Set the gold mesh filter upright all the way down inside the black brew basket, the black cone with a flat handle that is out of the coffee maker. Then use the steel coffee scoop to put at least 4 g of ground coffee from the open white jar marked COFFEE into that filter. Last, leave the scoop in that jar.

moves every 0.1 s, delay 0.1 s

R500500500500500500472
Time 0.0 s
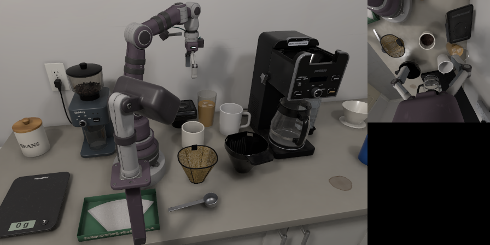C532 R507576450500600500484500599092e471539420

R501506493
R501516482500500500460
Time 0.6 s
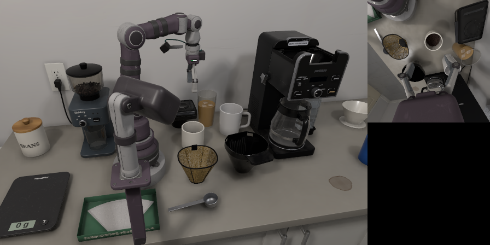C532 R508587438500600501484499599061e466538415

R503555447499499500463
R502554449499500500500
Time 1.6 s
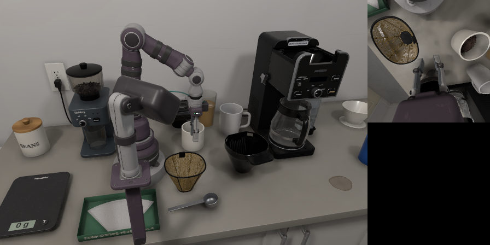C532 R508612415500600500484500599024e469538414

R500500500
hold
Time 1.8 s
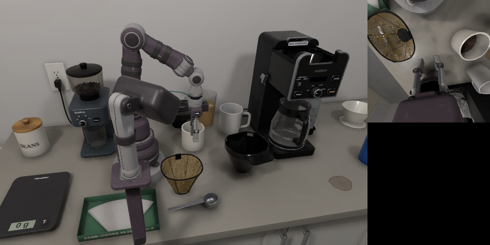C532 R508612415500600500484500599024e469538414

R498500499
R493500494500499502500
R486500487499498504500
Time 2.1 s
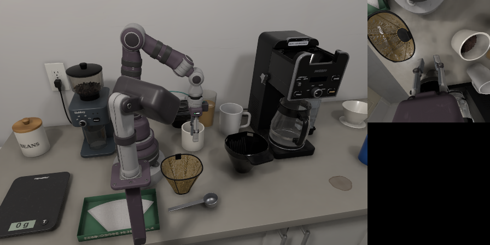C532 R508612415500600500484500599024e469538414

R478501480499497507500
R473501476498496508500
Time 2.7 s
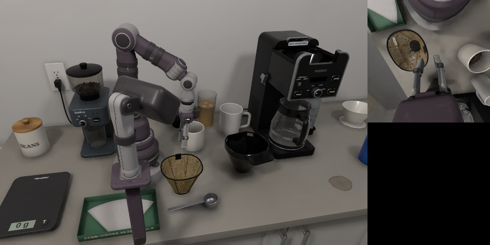C532 R499613406491600498479500598024e464538412

R497500497
hold
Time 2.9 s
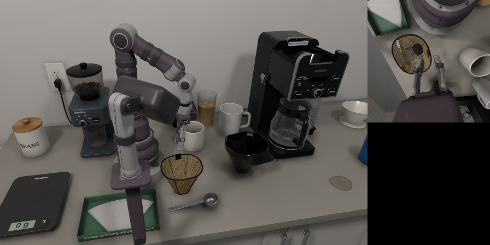C532 R497613405489599498478500598024e464538412

hold
R500501500
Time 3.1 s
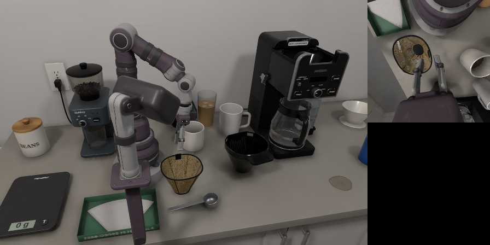C532 R496613404488599498478500598024e464538412

R500506499
R499512499500501500500
R499517498
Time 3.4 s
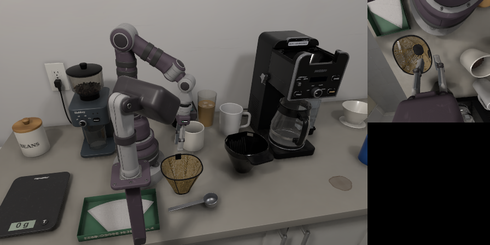C532 R496613404488599497478500598024e464538412

R499519499500502500500
R499517499
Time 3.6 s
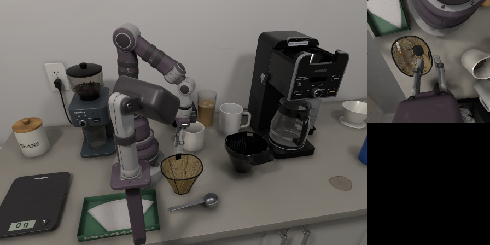C532 R496616404488599498479500598024e467538412

R500514500
R500509500
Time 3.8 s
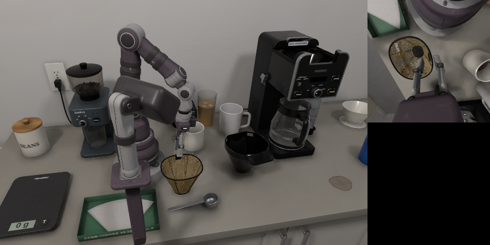C532 R496619404488599498479500598024e469538412

hold
hold
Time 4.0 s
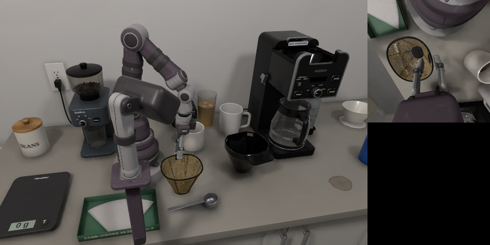C532 R496621404488599498480500598024e470538413

R500500500500500500476
hold
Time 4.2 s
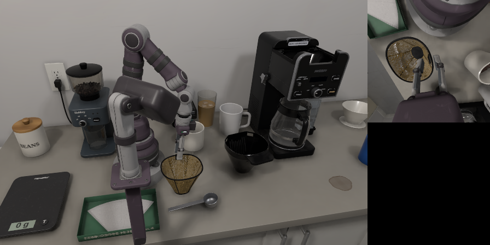C532 R496621404488599498480500598024e471539413

hold
hold
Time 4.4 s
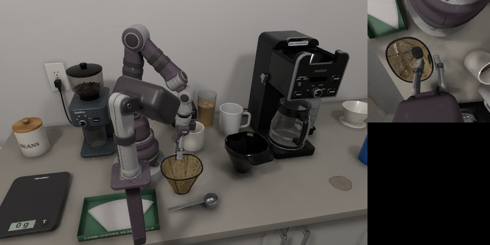C532 R496621404488599498480500598020e471539413

hold
hold
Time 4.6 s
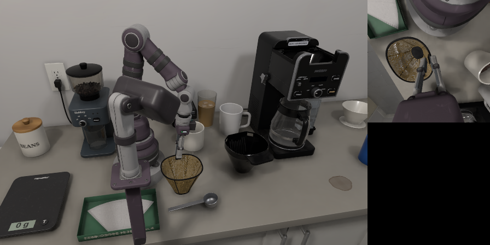C532 R496621404488599498480500598005e471539413

hold
hold
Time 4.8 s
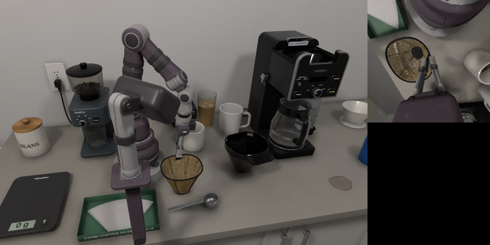C532 R496621404488599498480500598003e471539413

hold
hold
R501491501
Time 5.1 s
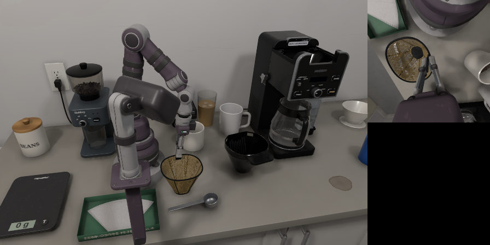C532 R496621404488599498480500598002e471539413

R504481501
R509467504500499500500
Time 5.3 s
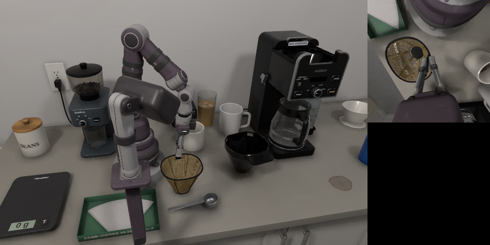C532 R496620404488599498480500598002e470538413

R515457507500498500500
R523449511500497500500
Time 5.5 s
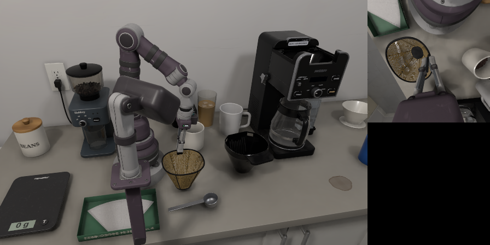C532 R498614405488599498479500598002e467538412

R531447516500497500500
R540451521500496500500
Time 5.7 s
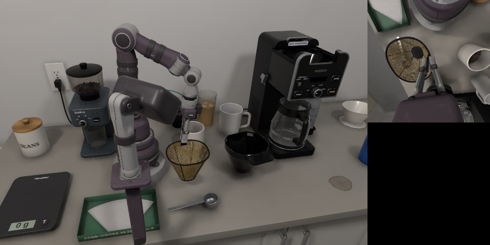C532 R501606406488599497478500597002e465538412

R547458526500496500500
R554468529500496500500
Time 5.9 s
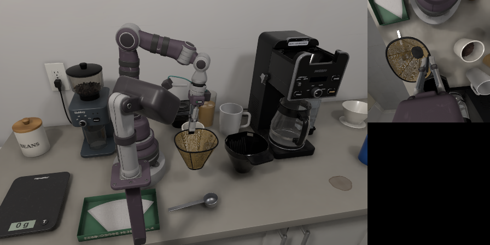C532 R508598409488599497476500597002e467538413

R558477532500496500500
R559486532500496499500
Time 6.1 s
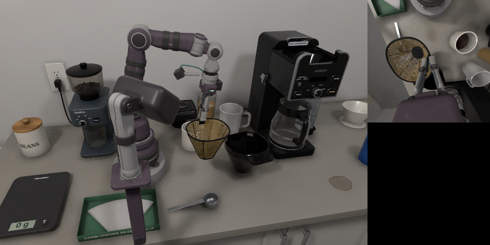C532 R517593414487599496474500597002e473539415

R557492530501496499500
R550498527501497499500
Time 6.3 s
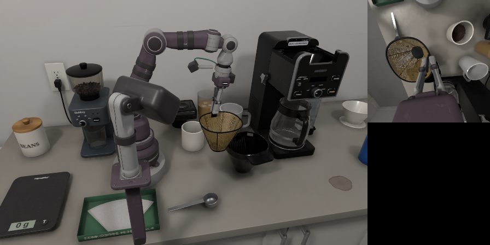C532 R526591419487599496472501596002e482542416

R542502522501497499500
R527503515
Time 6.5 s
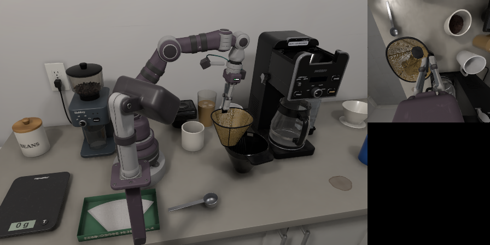C532 R534590423488599496470500595002e491547418

R515503508
hold
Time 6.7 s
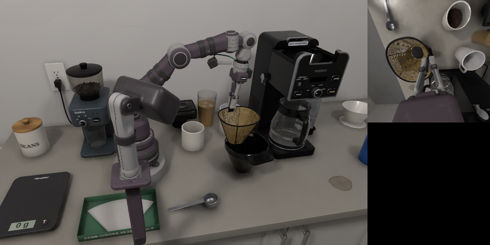C532 R538591425488599496469500595002e497552419

hold
hold
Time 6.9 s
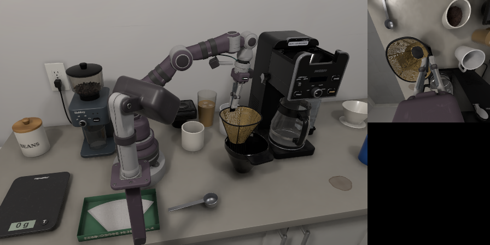C532 R539591426488599496468500595002e498553419

hold
R504508501
R508517502
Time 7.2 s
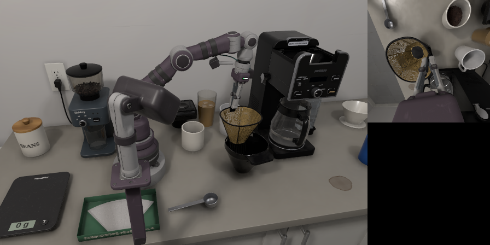C532 R539591426489599496468500595002e498554419

R512526502
R515532503
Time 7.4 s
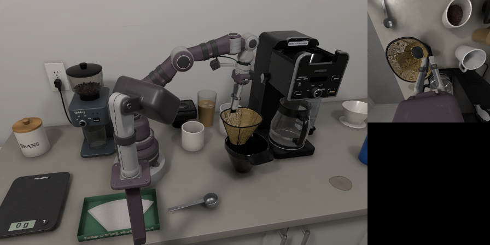C532 R540593426489599496468500595002e499555420

R515535503
R513537503
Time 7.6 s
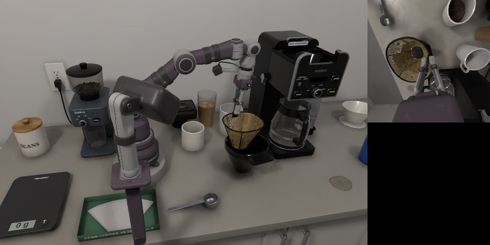C532 R542598426488599496469500595002e501557420

R511536502
R509534501
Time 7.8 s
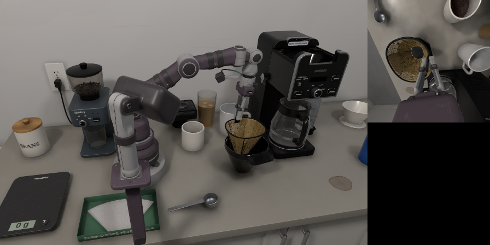C532 R545603427488599496469500595002e503560420

R507530501
R505525501
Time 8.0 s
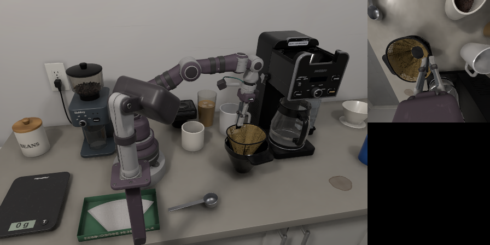C532 R546609427488599496469500595002e505562421

R503519501
R501514500
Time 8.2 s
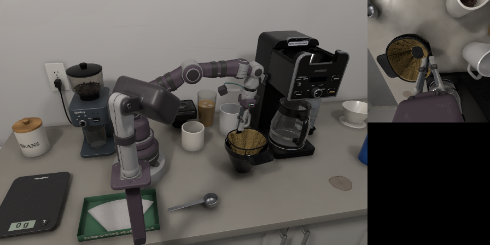C532 R547614427488599496468500595002e505564421

hold
hold
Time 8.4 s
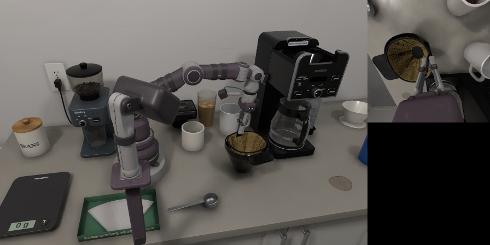C532 R547617427489599496469500595002e506565421

R500501500
hold
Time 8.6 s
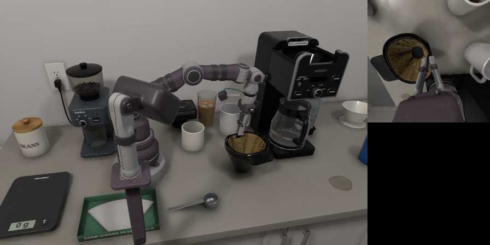C532 R547617427488599496469500595002e506565421

hold
R500500500500500500510
R500500500500500500509
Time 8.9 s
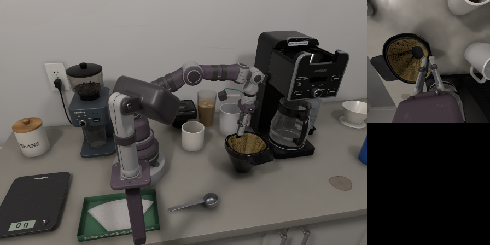C532 R547617427489599496469500595002e506565421

hold
hold
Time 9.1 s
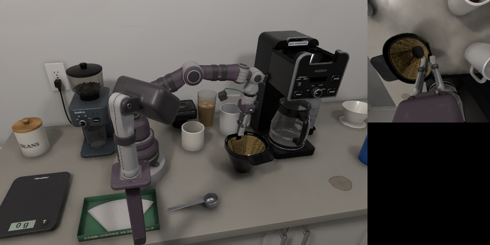C532 R547617427489599496469500595009e506565421

hold
hold
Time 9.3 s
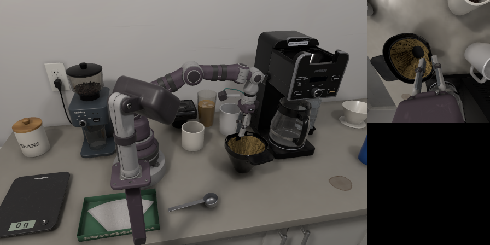C532 R547617427489599496469500595015e506565421

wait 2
R497493497500500500504
R493487492500501500506
R485482481500502500500
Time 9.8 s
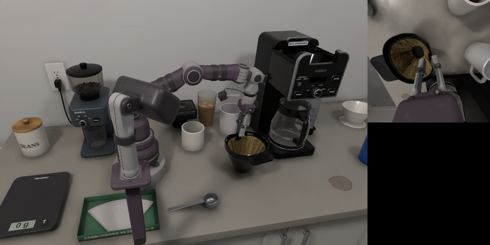C532 R547617427489599496468500595015e506565421

R475482470500503499505
R463486457500504499500
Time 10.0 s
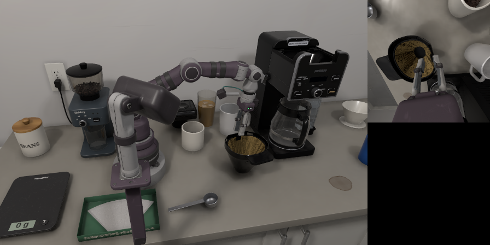C532 R546614425489599496469500595021e504561420

R454491448500504499500
R447498441501505499500
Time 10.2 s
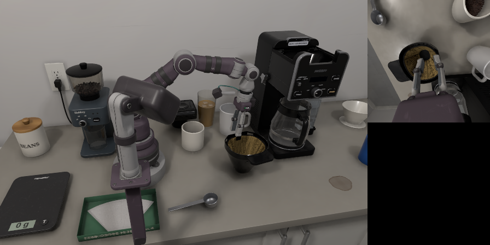C532 R541611419490599496471500596023e499554417

R445503439501506499503
R445510439501506499500
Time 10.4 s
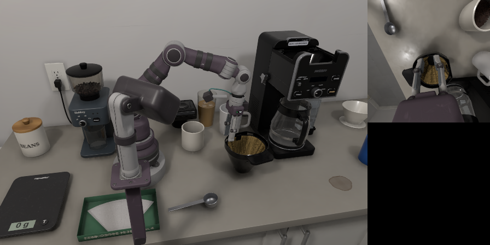C532 R533611410491599497473501596023e492548415

R446517441500505499500
R449527443500505499500
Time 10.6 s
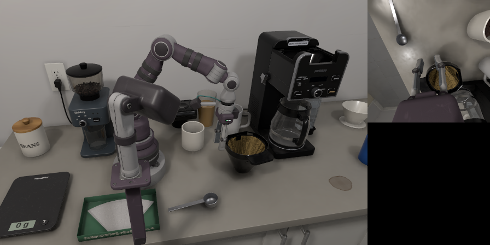C532 R524612401492600498476500597026e487544413

R451535446500505500500
R456540451499504500500
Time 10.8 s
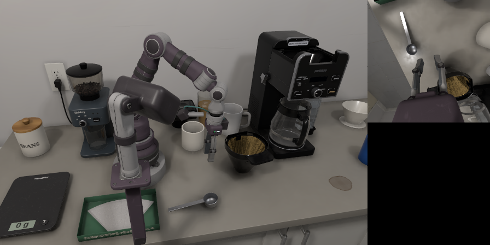C532 R516615392493600499479500598026e484543411

R461542456499504500500
R468538464
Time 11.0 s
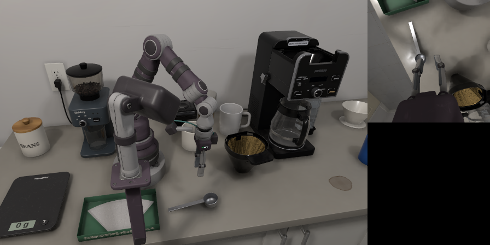C532 R509621384493600500482499598026e485543408

R475532473499502500500
R484521483
